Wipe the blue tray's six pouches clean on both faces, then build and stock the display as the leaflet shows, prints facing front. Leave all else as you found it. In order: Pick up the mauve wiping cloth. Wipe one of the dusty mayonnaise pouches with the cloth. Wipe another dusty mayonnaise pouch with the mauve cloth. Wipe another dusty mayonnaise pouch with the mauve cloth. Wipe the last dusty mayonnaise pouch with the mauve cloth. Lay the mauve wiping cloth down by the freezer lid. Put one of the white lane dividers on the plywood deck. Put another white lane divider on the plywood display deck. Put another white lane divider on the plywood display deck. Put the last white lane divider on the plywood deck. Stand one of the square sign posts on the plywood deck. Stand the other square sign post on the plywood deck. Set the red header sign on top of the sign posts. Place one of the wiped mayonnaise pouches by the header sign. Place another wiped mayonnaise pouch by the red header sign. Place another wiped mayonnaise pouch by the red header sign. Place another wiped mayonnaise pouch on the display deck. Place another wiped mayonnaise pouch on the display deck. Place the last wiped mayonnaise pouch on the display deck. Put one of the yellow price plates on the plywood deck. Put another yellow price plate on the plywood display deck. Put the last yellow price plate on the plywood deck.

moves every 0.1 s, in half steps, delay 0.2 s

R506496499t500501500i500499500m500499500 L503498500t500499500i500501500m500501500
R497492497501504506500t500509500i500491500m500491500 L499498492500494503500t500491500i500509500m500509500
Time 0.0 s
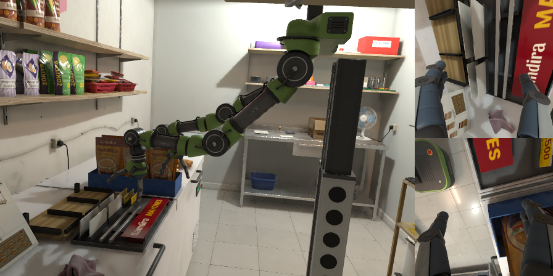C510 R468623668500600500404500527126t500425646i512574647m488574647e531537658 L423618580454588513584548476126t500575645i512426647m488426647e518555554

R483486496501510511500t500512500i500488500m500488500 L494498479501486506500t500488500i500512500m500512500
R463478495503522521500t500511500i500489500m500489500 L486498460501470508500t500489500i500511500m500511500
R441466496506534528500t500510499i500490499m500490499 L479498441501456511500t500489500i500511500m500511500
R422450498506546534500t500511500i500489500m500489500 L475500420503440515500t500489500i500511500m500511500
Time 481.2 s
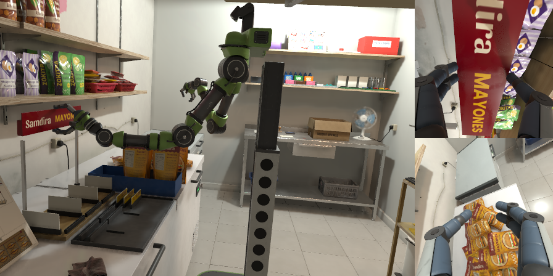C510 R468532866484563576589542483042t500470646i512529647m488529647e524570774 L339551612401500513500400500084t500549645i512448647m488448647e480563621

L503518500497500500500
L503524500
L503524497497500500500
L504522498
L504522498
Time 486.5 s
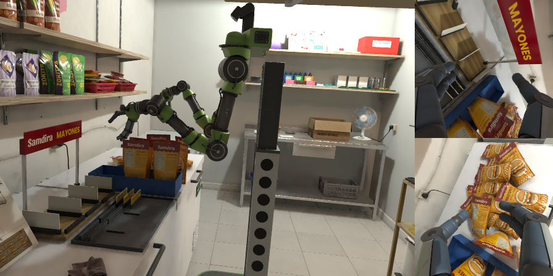C510 R425551792457578545587523543053t500464646i512535647m488535646e519575752 L406560631441581498439457567102t500561645i512441647m488441647e517578628

R490526367497464487500 L594478544457512449500
R496526367497464487500 L582482539464510455500
R501526366497464487500 L565486531472510464500
R510526366497464487500 L542490519483506476500
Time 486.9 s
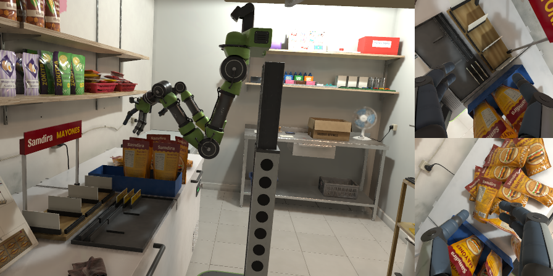C510 R423555772455581536580519558053t500464646i512535647m488535646e520575747 L420558637462591483437488576102t500561645i512441647m488441647e508576631

R517526366499464489500 L521494509490504487500
R524524367500464487500
R528526368500462487500
R534524370500462487500
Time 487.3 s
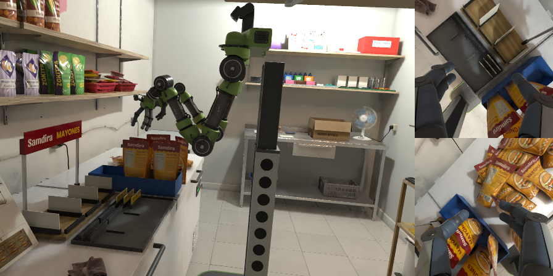C510 R425560750454585527567514573053t500464646i512535647m488535646e523576742 L425557639471593476438500578102t500561645i512441647m488441647e503575633

R540526373500462487500
R549524375500462487500
R555526377503460487500
R562524380503460487500
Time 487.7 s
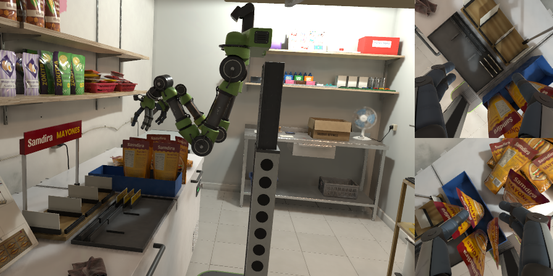C510 R431565728456588518551508586053t500464646i512535647m488535647e526577738 L425557639471593476438501579102t500561645i512441647m488441647e503575634

R568524383503460487500
R574522388503460487500
R577522395503460487500
R568518411503464490500
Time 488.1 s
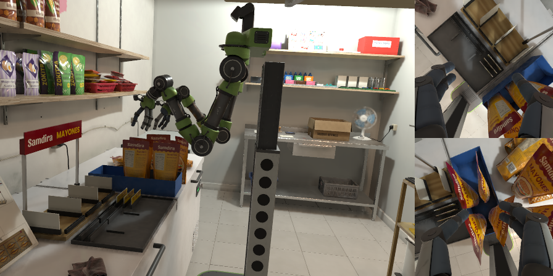C510 R443569705459591509528503596053t500464646i512535647m488535647e530578736 L425557639471593476438501579102t500561645i512441647m488441647e503575634

R556516432502472491500
R534510458501482496500
R518504481
hold
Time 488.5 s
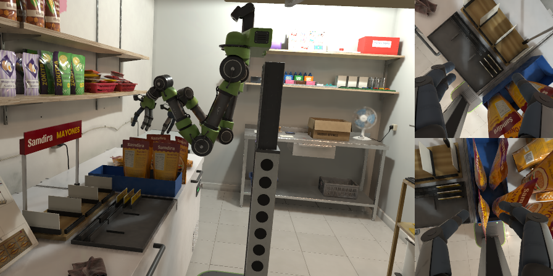C510 R451572695462592505513500599053t500464646i512535647m488535647e533578735 L425557639471593476438501579102t500561645i512441647m488441647e503575634

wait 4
L503500503
hold
hold
R503500500
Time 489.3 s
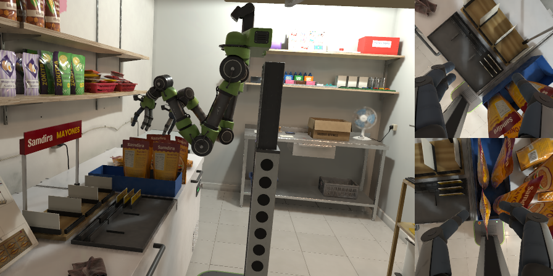C510 R451572694462593504512500599053t500464646i512535647m488535647e533578735 L425557639471593476438501579102t500561645i512441647m488441647e503575634

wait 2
R504520501
R506544502
R507572504501500498500
R509586505t500504500i500496500m500496500
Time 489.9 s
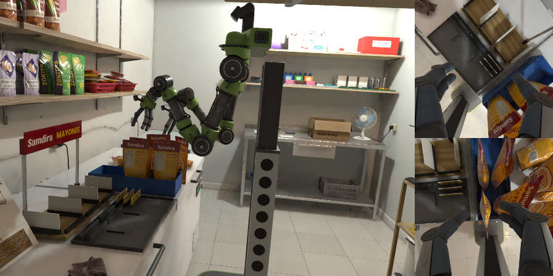C510 R451575694462593504512500599053t500464646i512535647m488535647e535578735 L425557639471593476438501579102t500561645i512441647m488441647e503575634

R509588505t500512500i500488500m500488500
R506580505t500506499i500496500m500496500
R505570504t500502500i500498500m500498500
R503562503t500502500i500499500m500498500
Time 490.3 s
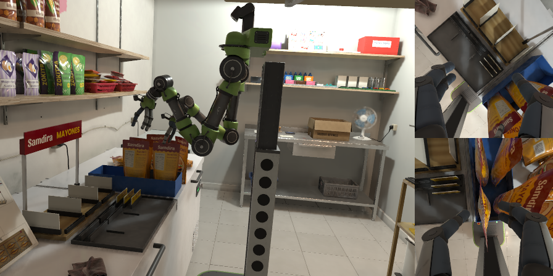C510 R452587694463593505512499599041t500470646i512529647m488529647e544579739 L425557640471593476438501579102t500561645i512441647m488441647e503575634

R504554501t500509498i500492498m500492498
R503546500t500503500i500496500m500497500
R503532500500498500500t500503499i500497499m500497499
Rt500509498i500493499m500493499
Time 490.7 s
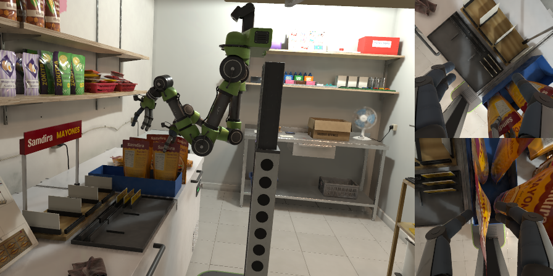C510 R452598695463593505512500599032t500476645i512525646m488525646e549579741 L425557639471593476438501579102t500561645i512441647m488441647e503575634

Rt500501500i500499500m500499500
Rt500505499i500496500m500496500
Rt500501502i500497501m500498501
hold
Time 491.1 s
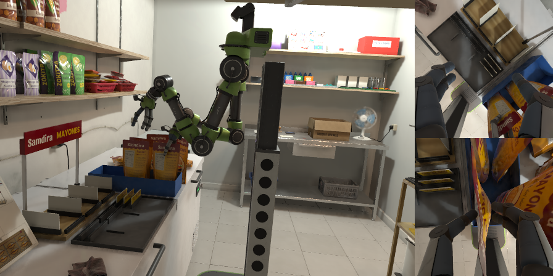C510 R452601695463593505511499599023t500480644i512521646m488521645e549579742 L425557640471593476438501579102t500561645i512441647m488441647e503575634

Rt500502502i500496501m500497501
Rt500504500i500496500m500496500
Rt500505500i500495500m500496500
Rt500506500i500495500m500495500
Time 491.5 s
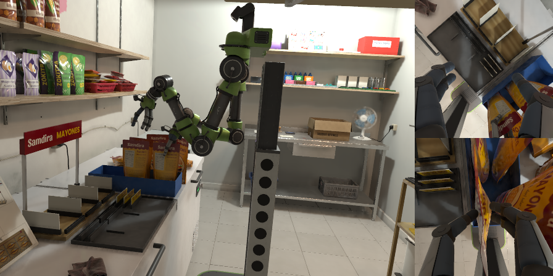C510 R452601695463593505511499599018t500482646i512517647m488518647e549579742 L425557639471593476438501579102t500561645i512441647m488441647e503575634

Rt500505500i500495500m500496500
Rt500505500i500495500m500495500
Rt500506500i500495500m500495500
Rt500506500i500495500m500495500
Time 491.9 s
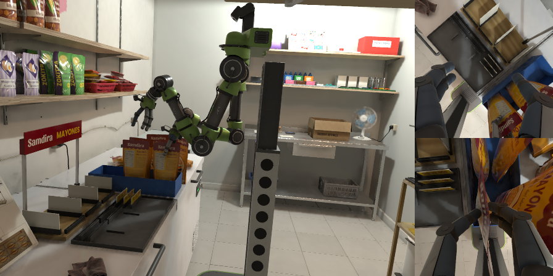C510 R452601695463593505511499599006t500489646i512511647m488513646e549579742 L425557639471593476438501579102t500561645i512441647m488441647e503575634

Rt500506499i500494500m500495500
Rt500507499i500494500m500494500
Rt500507499i500493499m500494500
Rt500503499i500492499m500493499
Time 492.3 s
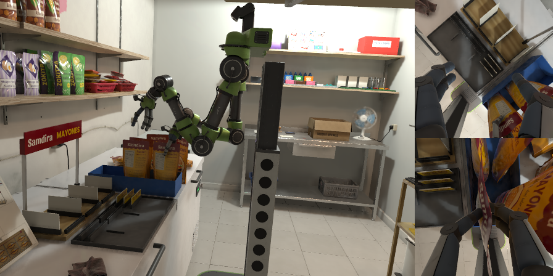C510 R452601695463593505511500599000t500492647i512508648m488510647e549579742 L425557639471593476438501579102t500561645i512441647m488441647e503575634

Ri500495498m500491498
Rt500509496i500492496m500492496
Rt500518492i500487494m500487494
Rt500525487i500481490m500482490
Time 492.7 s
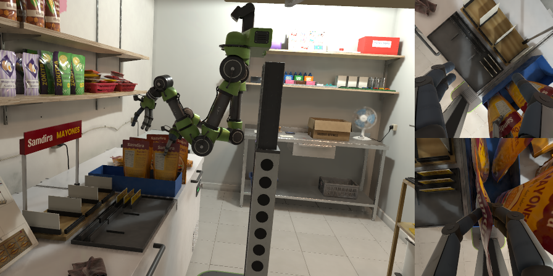C510 R452601695463593505511500599000t500491647i512506649m488508649e549579742 L425557639471593476438501579102t500561645i512441647m488441647e503575634

Rt500525486i500480490m500480490
hold
hold
R503478500
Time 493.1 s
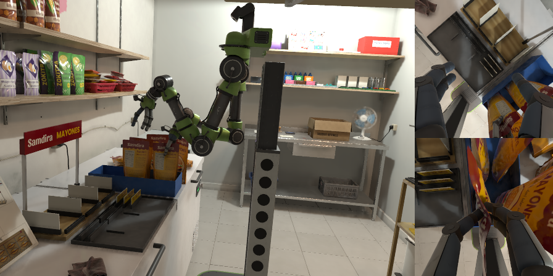C510 R452601695463593505511500599000t500494646i512506648m488507648e549579742 L425557639471593476438501579102t500561645i512441647m488441647e503575634

R503454500
R502426501
R502402501i500483492
R503386500
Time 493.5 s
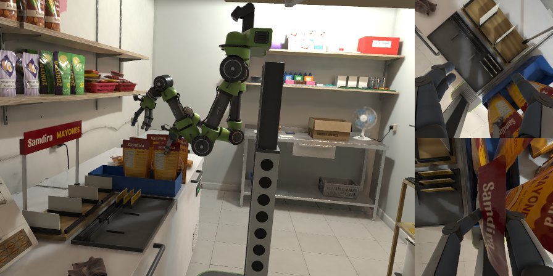C510 R453598695464593505511499599000t500493647i512504646m488507648e547579741 L425557640471593476438501579102t500561645i512441647m488441647e503575634

R506376499 L504498501
R506378499
R506384499
R503404500
